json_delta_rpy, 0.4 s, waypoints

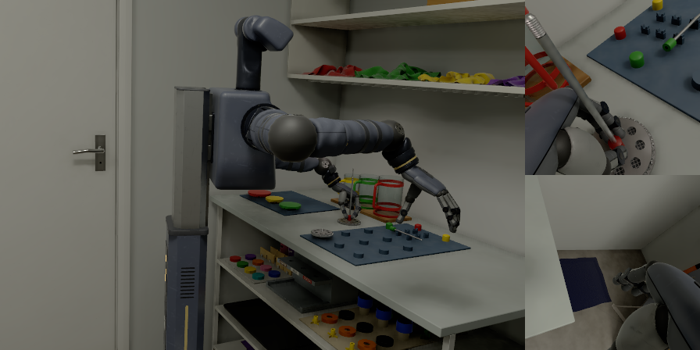R 398 -441 241, 0 0 -100, 87 -50 0, 96, tips 15 -12 123, 21 106 124, 4 106 125, -13 107 122, -28 104 102. L 555 392 28, -6 -33 -94, -99 16 0, 7, tips 16 -36 123, 24 -58 124, 7 -60 124, -10 -42 56, -22 -41 51. Base. Camera -263 -1557 565, 23 96 -19, 97 -22 5

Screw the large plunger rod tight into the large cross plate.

{"right": {"position": {"x": 1.3, "y": 1.5, "z": 0.2}, "rotation": {"roll": -0.1, "pitch": 0.1, "yaw": -0.5}}, "left": {"position": {"x": 0.5, "y": 0.1, "z": -4.0}, "rotation": {"roll": -0.5, "pitch": 0.0, "yaw": -21.1}, "grip": 0.00, "thumb": {"thumb_x": 1.8, "thumb_y": -24.3, "thumb_z": -10.4}, "index": {"index_x": -2.2, "index_y": 11.6, "index_z": -5.1}, "middle": {"middle_x": -1.2, "middle_y": 12.4, "middle_z": -5.5}, "ring": {"ring_x": -0.2, "ring_y": -0.3, "ring_z": -0.1}, "little": {"little_x": 1.1, "little_y": 1.7, "little_z": 1.5}}}
